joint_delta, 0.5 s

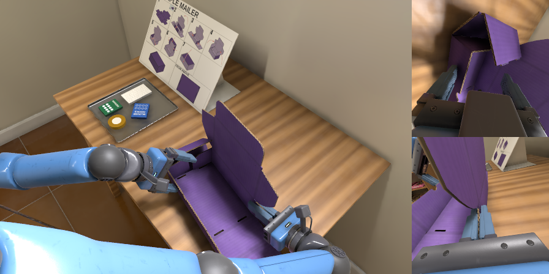R joints 23 31 34 68 -105 61, 533 -191 56, -1 98 -22, 100 0 -1, 6. L joints -44 -13 119 -24 -67 134, 431 -11 97, 70 -16 -70, 71 4 70, 90. Torso joints 657. Base. Camera 203 -388 774, 41 49 -77, 76 -64 0

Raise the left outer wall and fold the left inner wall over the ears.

R499505492494498493494 L529458512456544674504 B500500500
